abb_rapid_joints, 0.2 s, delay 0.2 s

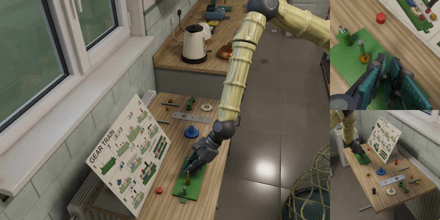R joints 119 -1 36 98 -116 -30 -75, 833 125 50, 57 15 -80, 25 -97 0, 10. Torso joints 616. Camera 874 882 924, 5 -80 -60, -100 -1 -6
MoveAbsJ [119.5,-1.4,35.6,97.6,-116.2,-30.4,-74.6], vmax, fine, tool0;
g_MoveTo 10.0;
Set_torso [615.9];

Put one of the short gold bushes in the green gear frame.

MoveAbsJ [119.3,-1.4,35.5,97.5,-116.5,-30.4,-74.4], vmax, fine, tool0;
g_MoveTo 25.0;
